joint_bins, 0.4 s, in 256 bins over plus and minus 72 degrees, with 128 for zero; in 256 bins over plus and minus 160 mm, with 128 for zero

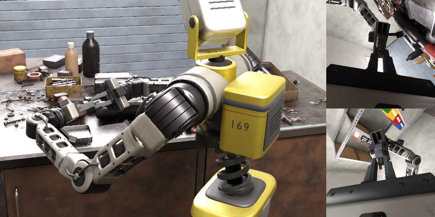R joints 39 44 -47 86 -33 53 36, 492 -91 1015, 15 99 1, -60 10 -80, 17. L joints 41 5 -26 65 -72 77 -46, 496 -67 1015, -14 -99 0, 83 -12 -55, 12. Torso joints 442. Camera -402 1095 1619, 44 -81 -39, -87 -48 3

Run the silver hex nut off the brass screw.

140 134 108 128 146 123 205 40 127 125 133 129 123 131 41 0 128
